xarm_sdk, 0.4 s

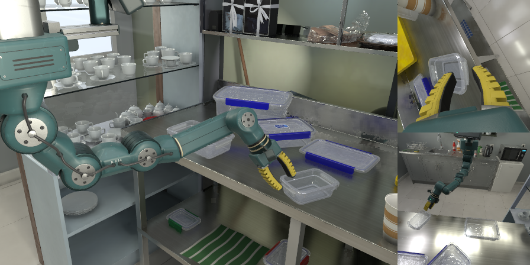R 588 -303 75, 36 -47 -81, -84 22 -50, 39. Base. Camera -261 -746 612, 67 63 -38, 69 -73 0
arm.set_servo_cartesian([588.4, -302.6, 75.0, -148.2, -18.3, -115.8])
arm.set_gripper_position(359)
base.move(0.0, 0.0, 0.0)

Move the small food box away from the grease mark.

arm.set_servo_cartesian([612.2, -313.2, 34.7, -147.8, -18.0, -115.5])
arm.set_gripper_position(351)
